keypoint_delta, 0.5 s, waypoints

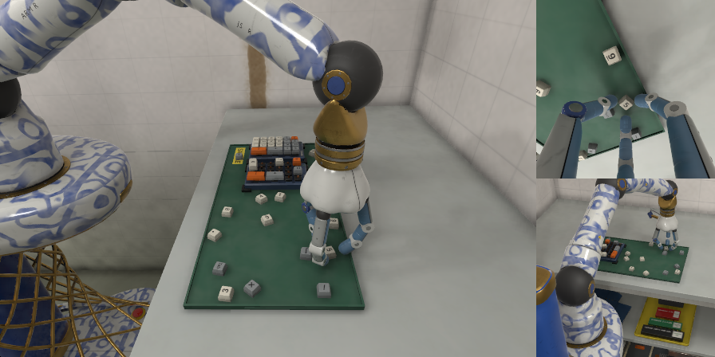R 81 345 343, -1 100 -1, 51 -1 -86, 30, tips 0 -22 147, 20 12 147, -20 12 147. Base. Camera 372, -2 54 84, 100 3 0

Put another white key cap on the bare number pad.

R500505500515499475485500525t500511500i491495500m508495500
